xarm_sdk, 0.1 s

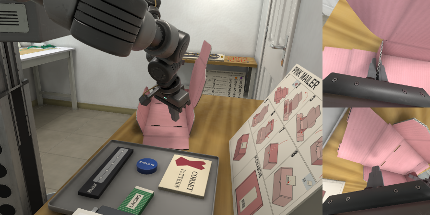R 511 -142 70, 21 42 -89, -68 71 17, 0. L 551 171 34, 48 -7 -87, -13 -99 0, 3. Base. Camera 431 -897 383, 4 94 -35, 100 -4 3
right.set_servo_cartesian([511.0, -141.7, 69.6, 168.9, 25.5, -141.2])
right.set_gripper_position(0)
left.set_servo_cartesian([550.6, 170.7, 34.3, 179.8, -29.0, -7.4])
left.set_gripper_position(22)
base.move(0.0, 0.0, 0.0)

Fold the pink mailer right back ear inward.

right.set_servo_cartesian([533.1, -171.0, 59.6, 167.9, 28.5, -135.9])
right.set_gripper_position(4)
left.set_servo_cartesian([546.5, 171.1, 18.0, 180.1, -29.8, -8.0])
left.set_gripper_position(27)
base.move(0.1, 0.0, 0.0)
